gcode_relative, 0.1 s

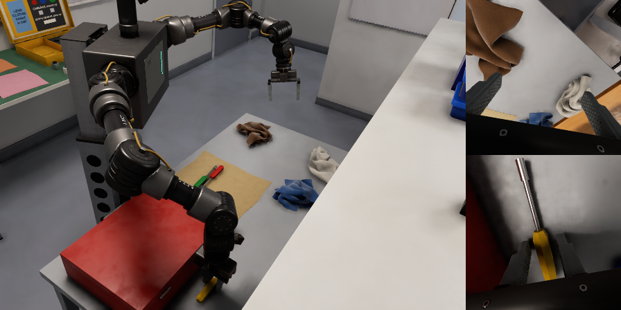R 460 -594 22, -5 3 -100, 90 -42 -6, 36. L 633 277 192, 17 -26 -95, 99 0 17, 110. Base. Camera 532 -1192 941, -6 80 -60, 99 12 7

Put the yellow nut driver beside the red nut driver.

T1 G91 G1 X0.1 Y-0.3 Z-1.8
